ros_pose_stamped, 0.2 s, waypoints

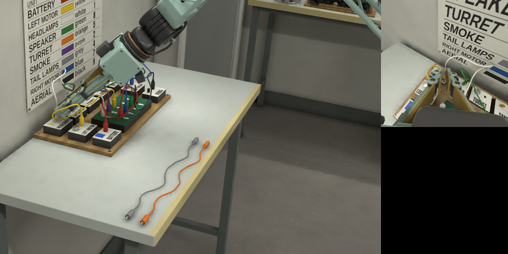R 1084 -167 854, 65 30 -70, 42 -91 0, 11. Camera 310 1178 1577, 27 -86 -44, -94 -34 8
pose: {position: {x: 1.0845, y: -0.1672, z: 0.8535}, orientation: {x: -0.901, y: -0.198, z: -0.377, w: 0.085}}
gripper: {position: 0.0105}

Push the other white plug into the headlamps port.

pose: {position: {x: 1.0845, y: -0.1674, z: 0.8394}, orientation: {x: -0.903, y: -0.199, z: -0.373, w: 0.082}}
gripper: {position: 0.0000}
